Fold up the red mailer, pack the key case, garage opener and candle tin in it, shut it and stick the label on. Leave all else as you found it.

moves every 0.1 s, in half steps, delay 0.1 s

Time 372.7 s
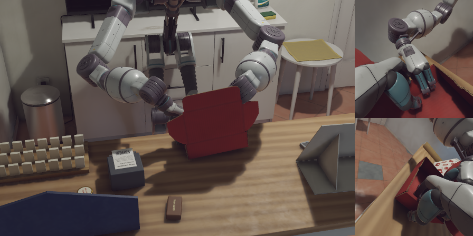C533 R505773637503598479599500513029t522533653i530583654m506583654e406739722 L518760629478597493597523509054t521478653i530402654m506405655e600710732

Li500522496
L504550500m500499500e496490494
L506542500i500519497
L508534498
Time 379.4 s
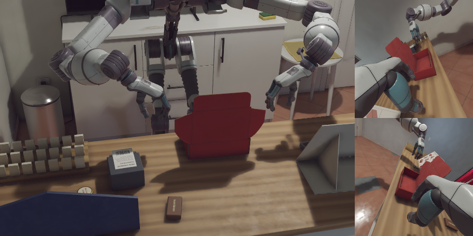C533 R475742637506600499599493487037t521529653i530587654m506587654e377728716 L601742654488599494588514546074t521489653i530395655m506395655e661694774

R499502534 L499502534 B517497500
R499500534 L501500534 B517497500
R499500536 L499500534 B517497500
R497500536 L499500534 B517498500
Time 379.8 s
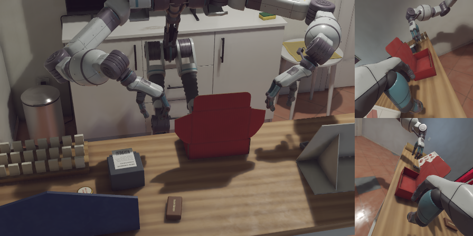C533 R475742637507600499599493487037t521529653i530587654m506587654e373728713 L601742654488599494588514546074t521489653i530395655m506395655e664693773

R497500534 L499500536 B517498500
R499500534 L499500534 B517498500
R499500534 L499500534 B517497500
R497500532 L497500532 B517497499
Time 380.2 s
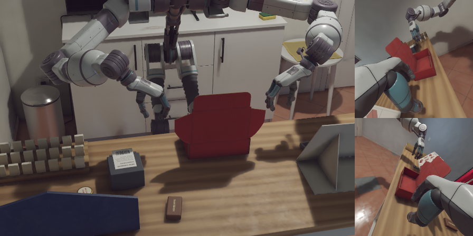C533 R475742637507600499599493487037t521529653i530587654m506587654e370728709 L601742655488599494588514546074t521489653i530395655m506395655e666692773

R497500532 L499500532 B516498500
R499502532e478492517 L499500532 B516498500
R501500532 L501500532 B515498500
R501498528 L499500530e507488526 B514498500
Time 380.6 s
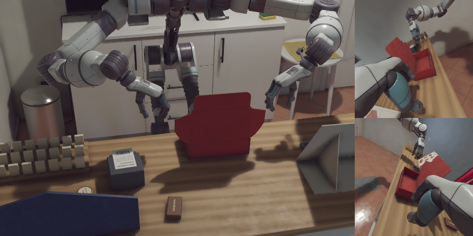C533 R474742637507600499599493487037t521529653i530587654m506587654e366728706 L601742654488599494588514546074t521489653i530395655m506395655e668691772

R497500526 L499500526 B514498500
R497500526 L499500526 B513498500
R499502524 L499502524 B512498500
R501500522 L501500522 B511499500
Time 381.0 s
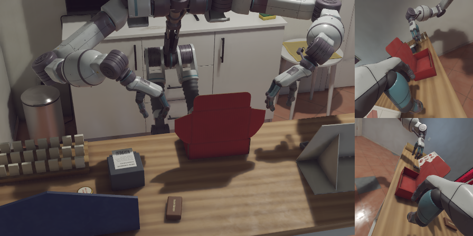C533 R474742637506600499599493487037t521529653i530587654m506587654e363726703 L600742654488599494588514546074t521489653i530395655m506395655e670689771

R499498522 L501500522 B511499500
R499500520 L499500520 B510499500
R498500516 L498500516 B508498500
R500500514 L498500514 B507499500
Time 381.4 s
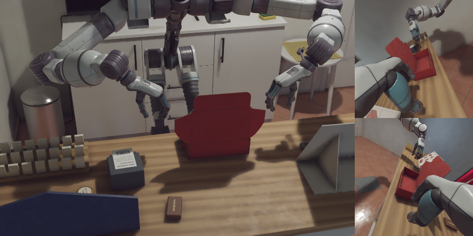C533 R475742637506600499599493487037t521529653i530587654m506587654e361726701 L601742654488599494588514546074t521489653i530395655m506395655e671688771

R498500512 L498500512 B506499500
R500500510 L500498510 B505499500
R500500508 L502500508 B504499500
hold
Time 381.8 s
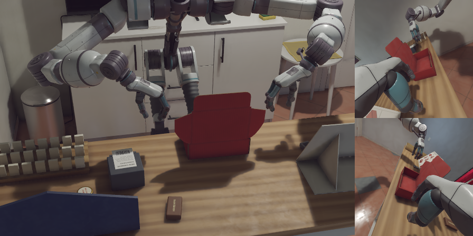C533 R475742637507600499599493487037t521529653i530587654m506587654e360725700 L600742654488599494588514546074t521489653i530395655m506395655e671688770

L500500502
R500498502
hold
hold
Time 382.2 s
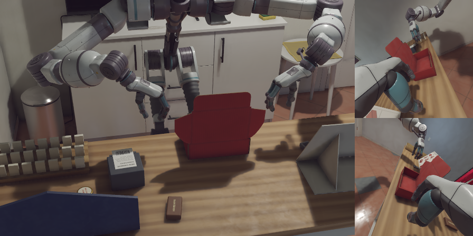C533 R474742637507600499599493487037t521529653i530587654m506587654e359725699 L601742654487599494588514546074t521489653i530395655m506395655e671688771

L500500500
hold
hold
R497502476t500498500i500502500m500501500
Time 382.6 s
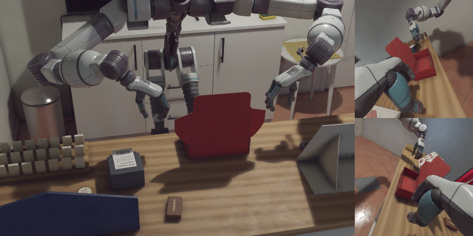C533 R474742637507600499599493487037t521529653i530587654m506587654e359725700 L601742654487599494588514546074t521489653i530395655m506395655e671688771

R492502448t500495500i500505500m500505500
R493504414t500492500i500508500m500508500
R497504388498498502500t500490500i500510500m500510500
R504500374494496504500t500489500i500510500m500511500
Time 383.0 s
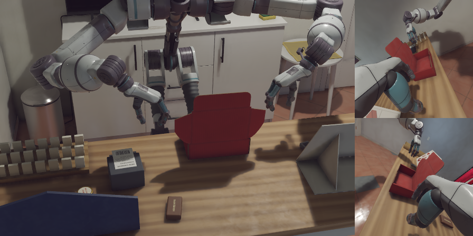C533 R473743624507600499599493487050t521523653i530593654m506593654e363727695 L601742654488599494588514546074t521489653i530395655m506395655e671688771

R510498370494496506500t500489500i500511500m500511500
R518500369494496506500t500489500i500511500m500511500
R524508369492496506500t500490500i500509500m500509500
R532522373e586486429
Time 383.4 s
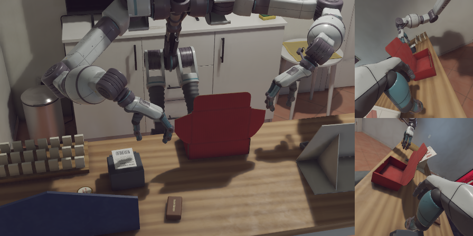C533 R475743596504600497600496491078t521509653i530608655m506608654e380727680 L601742654488599494588514546074t521489653i530395655m506395655e671688771

R540534377494498504500
R545542381494498504500
R549546383492498504500
R547546385
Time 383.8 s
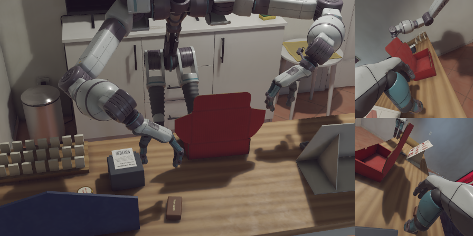C533 R483750570502600495600498493086t521505653i530611655m506611654e400725665 L601742654488599494588514546074t521489653i530395655m506395655e671688771

R545544391494500504500
R537536409494500504500
R530526431
R515514462494500502500
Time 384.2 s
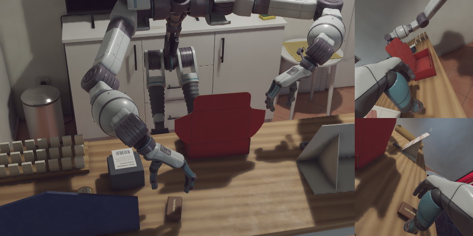C533 R492759548500600493600500494086t521505653i530611655m506611654e429716652 L601742654488599494588514546074t521489653i530395655m506395655e671688771

R506504486
hold
hold
R500520500t500502500i500498500m500498500
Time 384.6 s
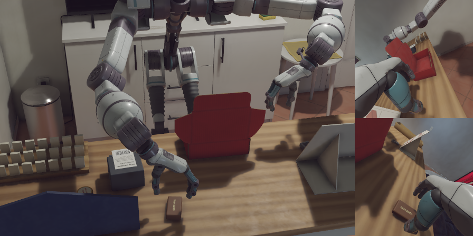C533 R493760546499600491600500494086t521505653i530611655m506611654e431715652 L600742654488599494588514546074t521489653i530395655m506395655e671688771

R504542502t500506500i500495500m500495500
R504558502t500509500i500491500m500491500
R502560500t500510500i500490500m500490500e506516506
R500550500t500511500i500489500m500489500
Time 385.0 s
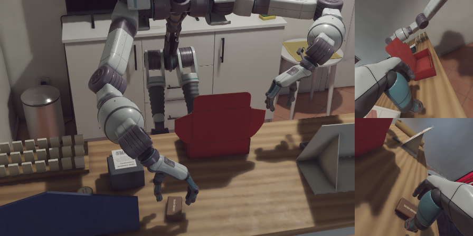C533 R494770546499600491600500494068t521513653i530602655m506602654e432719653 L601742654487599494588514546074t521489653i530395655m506395655e671688771

R500534500t500510500i500490500m500489500
R500518500t500509500i500489500m500489500
R500506500t500509500i500489500m500490500
Rt500504500i500501500m500502500
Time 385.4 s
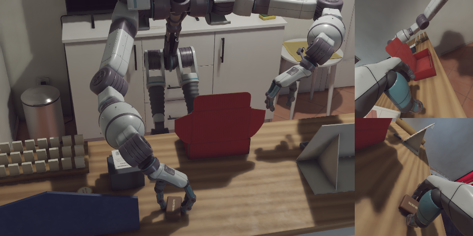C533 R494775546499600491600500494047t521523653i530591655m506591654e433720653 L601742654488599494588514546074t521489653i530395655m506395655e671688771

Rt501512498i500494499m500498499
Rt502526494i500485496m500493497
Rt503535490i500475493m500487496
Rt503533490
Rt503536489i499473493m501485496
hold
R500500500
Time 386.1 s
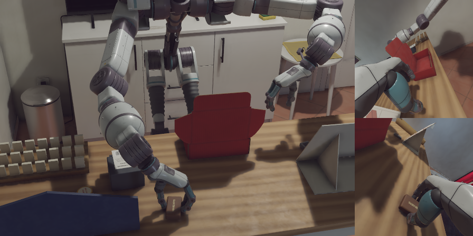C533 R493775546499600491600500494044t521526653i529589655m506590654e433720653 L601742654487599494588514546074t521489653i530395655m506395655e671688771

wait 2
R500486502
R496472506
R489464524
R479462547
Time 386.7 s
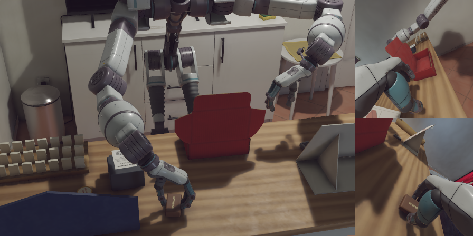C533 R493771547499600491600500494044t521525653i529589655m506590654e432720653 L601742654487599494588514546074t521489653i530395655m506395655e671688771

R470452571
R463440587500498498500
R457436599e389516547
R457434603e393506547
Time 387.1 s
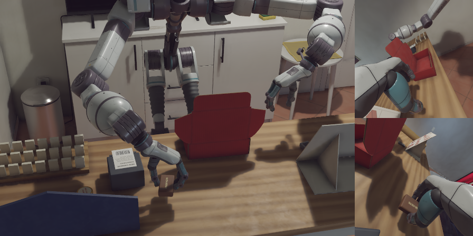C533 R487761563499599490600500495044t521525653i529589655m506590654e413726660 L601742654487599494588514546074t521489653i530395655m506395655e671688771

R457432605e401500547
R459436605504498500500e411498547
R461442607504496500500e415494550
R467456615504494498500e420496554
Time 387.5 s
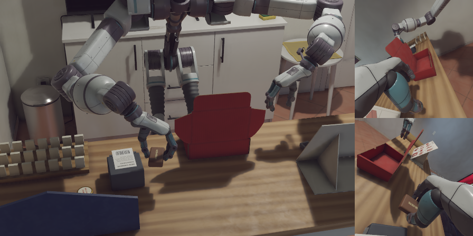C533 R478747585499599489600501495044t521525653i529589655m506590654e392726671 L601742654487599494588514546074t521489653i530395655m506395655e671688771

R476474623502494498500e422500560
R484492627502494500500e428502562
R490504628504494500500e434502562
R498508626504492500500e440500560
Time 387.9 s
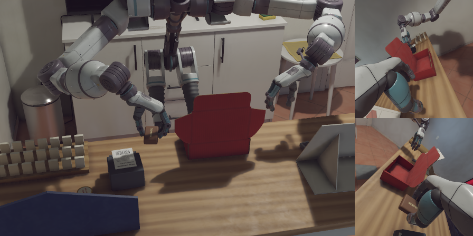C533 R474743611499599489600501499044t521525653i529589655m506590654e375726683 L601742654487599494588514546074t521489653i530395655m506395655e671688771

R513514616504492498500
R531516599502492498500
R556516572502494500500
R577512544502494500500
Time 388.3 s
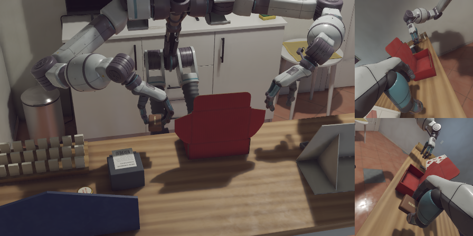C533 R478746634500599490600500505044t521525653i529589655m506590654e365727693 L600742654487599494588514546074t521489653i530395655m506395655e671688771

R603506519502494500500
R620504504502492500500
R630502500502492500500
R628502498500494498500
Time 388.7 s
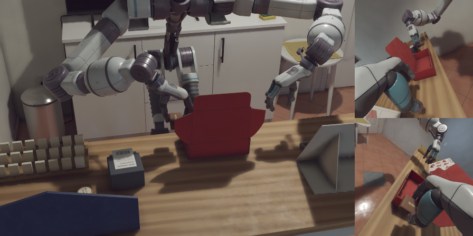C533 R500748638500600491600501509044t521525653i529589655m506590654e379734684 L601742654488599494588514546074t521489653i530395655m506395655e671688771

R624502498500494498500
R616502501500494498500
R592508499498496500500
R564516498498498500500
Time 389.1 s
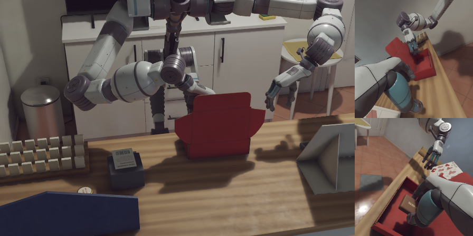C533 R528749637500600492599501514043t521525653i529589655m506590654e407739670 L601742654488599494588514546074t521489653i530395655m506395655e671688771

R534538497498498498500
R514560496
R502576494
R500580494
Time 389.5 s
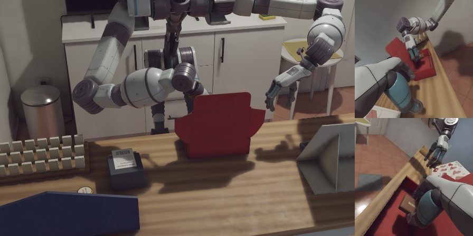C533 R532760636501600491599500515043t521525653i529589655m506590654e410744672 L601742654488599494588514546074t521489653i530395655m506395655e671688771

R500568496
R500550498e492514514
R500536498
R500530498
